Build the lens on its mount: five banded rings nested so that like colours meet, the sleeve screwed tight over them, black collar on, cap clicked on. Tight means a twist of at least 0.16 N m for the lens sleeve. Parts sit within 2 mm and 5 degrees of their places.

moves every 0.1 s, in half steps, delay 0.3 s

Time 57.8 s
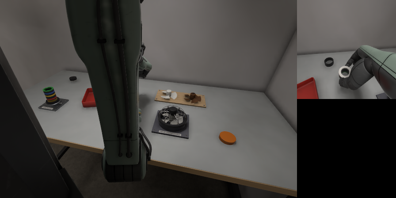C532 R475577421462587532563499577025t520525649i520583650m508554576r487551567e487579307

R393500496498470502500
R393500494500476502500
R393500494500480502500
R392500490500480502500
R394500488500480502500
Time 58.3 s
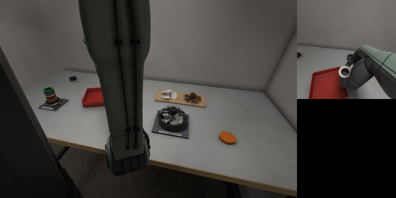C532 R448577420456587521543500590025t520525649i520583650m508554576r487551567e487579312

R393500486498480502500
R393500484498480502500
R395502481500480502500
R397502481500478502500
R404502480500478502500
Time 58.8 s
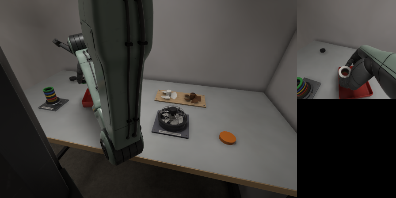C532 R418577416453587513526500597025t520525649i520583650m508554576r487551567e482579319

R415502482500482502500
R438502485498486502500
R459500489498490502500
R478500494
R489500498500498502500
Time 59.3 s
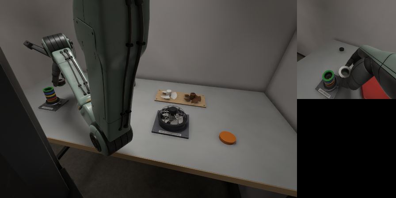C532 R393578410451587504508500600025t520525649i520583650m508554576r487551567e474577326

R494500499
hold
hold
hold
R484502501
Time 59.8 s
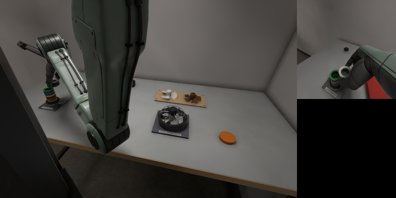C532 R388578409450587502505500600025t520525649i520583650m508554576r487551567e471577327

R464506503500500498500
R456508502
R460508502498500498500
R474510501
R490514500
R498512500
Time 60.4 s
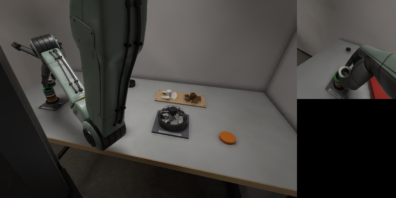C532 R382579410451587502505500600025t520525649i520583650m508554576r487551567e467576329

R500512500
R500512500
R500512500
hold
hold
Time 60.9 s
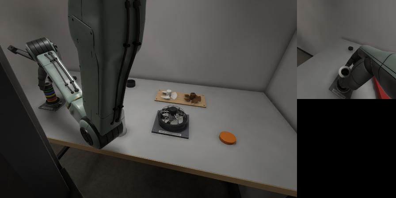C532 R378583410451587501504501600025t520525649i520583650m508554576r487551567e466576330

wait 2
Rt501507499i501493499
R500500500500502500500t500501500i500500501
Rt500499500i500501500
hold
Rt500499500i500500499
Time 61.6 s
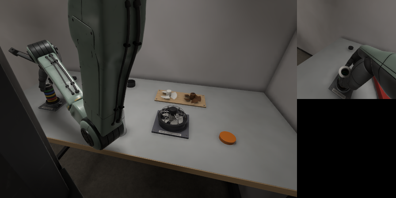C532 R378584410451587502505501600026t520524649i520584651m508554576r487551567e467576329

R500498500t500499500i500501500
R500494498t500495500i500505500m500500501r500500501
R502486498t500493499i500510499m500499506r500498506
R506470499t500491499i500511499m500498509
R509456506500502502500t500491500i500511500m500498509r500499506
R511452535500504502500t500493500i500508500m499500507r500499507
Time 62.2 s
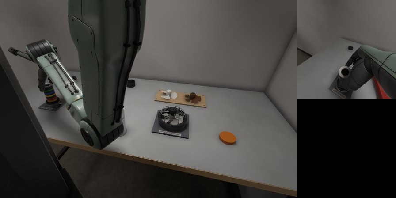C532 R378583410451587502505501600032t520520649i520588651m508554576r487551568e466576329

R512454565500504502500t500497500i500504500m499501505
R511470588r500499504
R511488598502502502500
R509504600503506504500r500500501
R509516598
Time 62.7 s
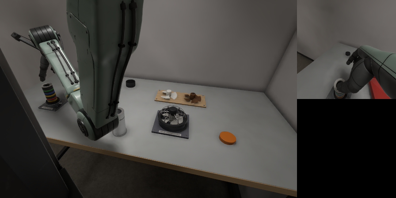C532 R381571422450586503508501600048t520510648i520601650m507552589r487548579e461572339

R510524596503506504500
R510530596503508504500
R510538594501508504500
R507544590503506504500
R508554586503506504500
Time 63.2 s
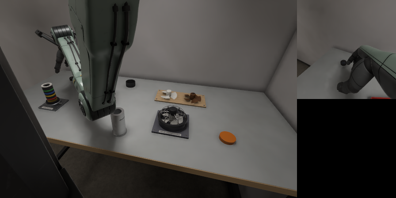C532 R383575447448585506512500599048t519510648i520601650m507553589r487548580e458568350

R507560580503508504500
R503560567503506504500
R498556551503504504500
R494544532502504502500
R490530514
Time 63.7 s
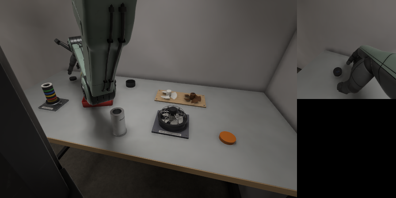C532 R384589472446583509517501599048t519510648i520601650m507553589r487548580e457561362

R491516504
R496510501
R498506500
hold
hold
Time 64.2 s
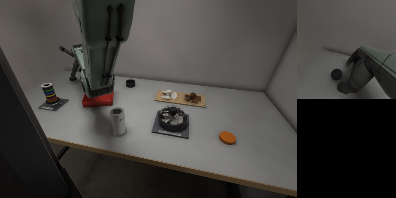C532 R383598478445583510518500598048t519510648i520601650m507553589r487548580e455558367

hold
R486512501t500505500i500496500
R472524505t500506500i500495500
R469528506t500506500i500495500
R471524506t500505500i500495500
R474524505t500504500i500495500
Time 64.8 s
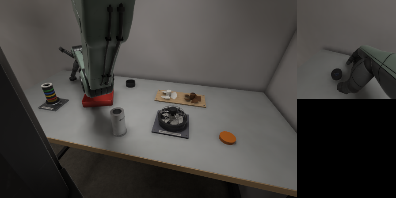C532 R381599478445583510518500598047t519511648i520601650m507553589r487548580e454557368

R478518504t500504500i500495500
R488510500t500504500i500495500
R496502501i500495500
R500500500t500503500i500495500
Rt500503500i500495500
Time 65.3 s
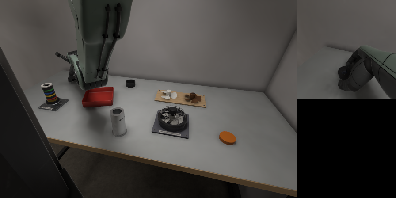C532 R373607480445583510518500598034t519520648i520592650m507553589r487548580e449552372

Rt500504500i500496500
Rt500504500i500495500
Rt500504500i500495500
Rt500501500i500498500
R500496498t501506499i501494498m500500498r500500498
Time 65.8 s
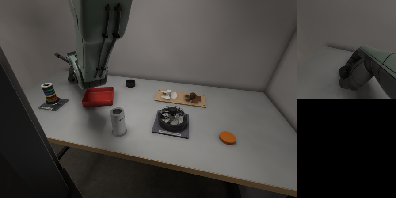C532 R373607480445583510518500598025t519525649i520585650m508552589r487548580e449552372

R499474496t501511498i501489497m501500496r500500496
R498450492500498500500t501512498i501488497
R497438474t501513498i501488498m500500496r500500496
R495434454500498500500m500500496r500500497
R496436438500496500500m500500496r500500497
R501436429m500500496r500501497
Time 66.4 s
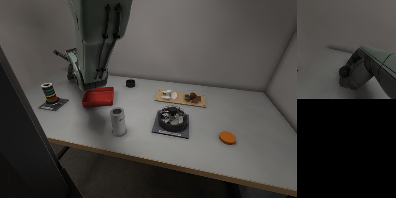C532 R373601479445583510518500598024t519526648i520584649m508553586r487548576e449553370

R505438422498494500500
R509436419498492500500m500500496r500501497
R514438414
R518444411500494500500m500501497r500501497
R521458406498492500500
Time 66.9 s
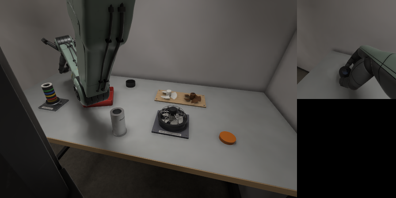C532 R373582460444583509515500599023t519526649i520584650m508553579r487549571e453563357

R526470401498492500500
R530486401498492500500r500501499
R532500400498492498500
R533510406498494498500
R531516415498494500500
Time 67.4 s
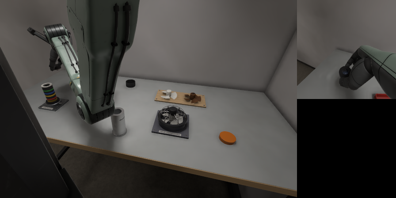C532 R379569434444582506510499600024t519526649i520584650m508554576r487550568e461571342

R523518437
R514514459
R510508478498498498500
R506504489
R501502494500498500500
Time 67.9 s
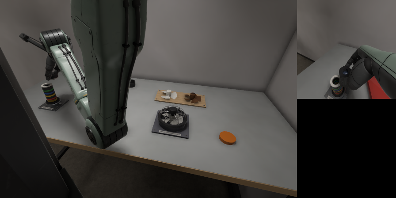C532 R387572413443582504506499600024t519526649i520584650m508554576r487551567e470576329

hold
hold
hold
R482504501500500498500
R464506503499500496500
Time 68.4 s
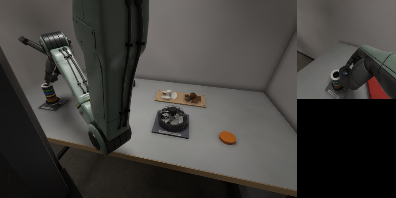C532 R388573409444583503504500600024t519526649i520584650m508554576r487551567e472577327

R458506502499500496500
R460508502499500496500
R474510501
R488512500
R498514500
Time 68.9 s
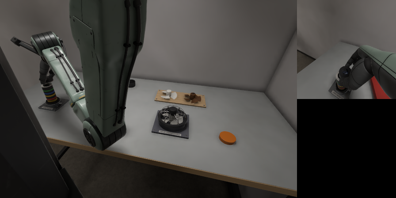C532 R379575410446584502504500600024t519526649i520584650m508554576r487551567e467576330

R500514500
R500512500
R500510500
R502506500
R502502500
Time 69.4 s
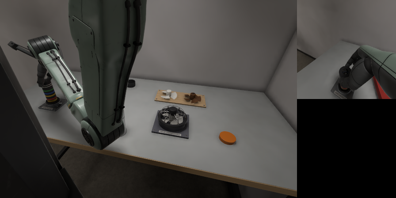C532 R378579410446584502504500600024t519526649i520584650m508554576r487551567e467576329

Rt500512498
hold
Rt500509498i502491498
R500500500500498500500t500503500i501497500
Rt500499500i500501500
hold
Rt500499500i499501500
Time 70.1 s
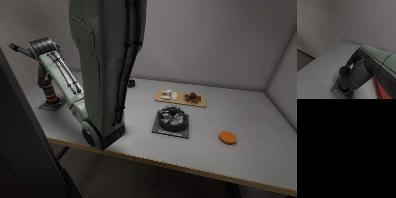C532 R378579410446584502504500600024t519526649i520584650m508554576r487551567e468576329

hold
R500498500t500497500i500503500
R500494500t500493500i500507500m500499504r500499503
R502486500500498500500t500491500i500510500m500499508r500497507
R506472499t500490500i500511500m500498509r500498509
R514460499500496498500t500490500i500511500m500500507
R540456496500494498500t500489500i500511500m500500506r500500505
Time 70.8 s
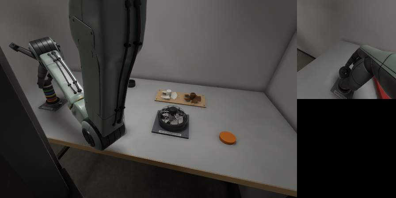C532 R378579410446584502503500600033t519520649i519591650m508553578r487551569e467576329

R568462495500494498500i500508500
R588478493500492498500r500500502
R598494489500492498500r500500501
R600502489500490498500
R598508491499488496500
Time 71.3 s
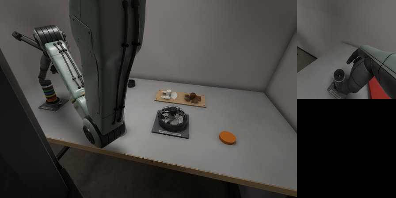C532 R387569409447585500499500600054t519506649i519606650m508552589r487549578e469576331

R598512491501488496500
R598516491501488496500
R598520491499490496500
R596520492499490496500
R584520492499490496500
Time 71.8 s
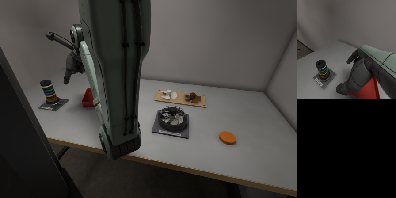C532 R417570406450586495488499599057t519504649i519608650m508552589r487549579e483579319

R570520493500492498500
R550516497500494498500
R532512498
R518506499500498498500
R510504500
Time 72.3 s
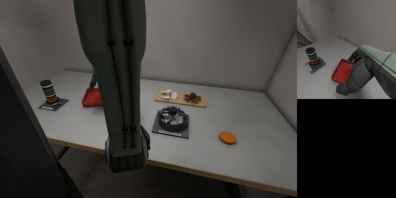C532 R440575403452587490479499598057t519504649i519608650m508552589r487549579e486579311

hold
R502500500
hold
hold
hold
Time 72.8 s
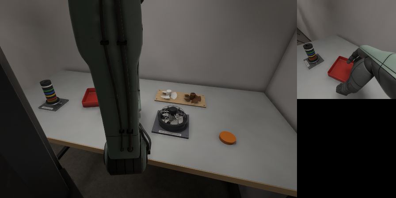C532 R444577403453587490478500598057t519504649i519608650m508552589r487549579e486579311

B494500498
B484500493
B473500486
B463501480
B454501476
B449501475
R500500500 B446501474
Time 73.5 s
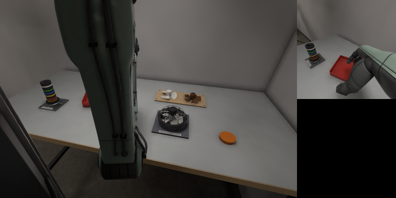C532 R442577399452587490480500598057t519504649i519608650m508552589r487549579e482579306

B444502472
B445502473
B448501477
B454501480
B462501481
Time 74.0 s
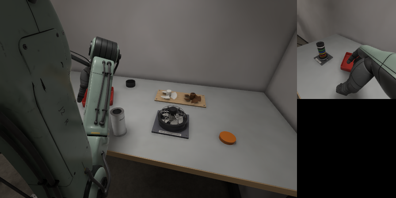C532 R430577380452588496491500600057t519504649i519608650m508552589r487549579e458579281

R501500502 B472501486
B483500493
hold
hold
B500500500
